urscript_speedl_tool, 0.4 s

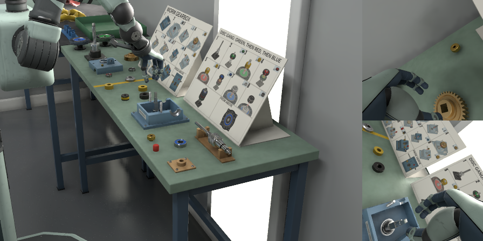R -96 541 1519, -1 100 -1, 66 1 75, 26, tips 13 20 105, 20 58 105, 5 59 105, -8 34 55. L -227 618 2217, 1 100 0, -54 0 -84, 44, tips 12 -11 105, 20 -67 105, 5 -68 105, -9 -34 55. Base. Camera 695, 0 42 91, 100 -1 0

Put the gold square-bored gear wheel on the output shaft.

speedl(in_tool([0.000, 0.000, 0.000, 0.00, 0.00, 0.00]), a=5) # right
rq_move(172) # right
set_thumb([0.000, 0.000, 0.000]) # right
set_index([0.000, 0.000, 0.000]) # right
set_middle([0.000, 0.000, 0.000]) # right
set_ring([0.000, 0.000, 0.000]) # right
speedl(in_tool([-0.001, 0.011, 0.069, 0.01, -0.01, 0.36]), a=5) # left
rq_move(114) # left
set_thumb([0.000, 0.000, 0.000]) # left
set_index([0.000, 0.000, 0.000]) # left
set_middle([0.000, 0.000, 0.000]) # left
set_ring([0.000, 0.000, 0.000]) # left
set_base([0.000, 0.000, 0.000])
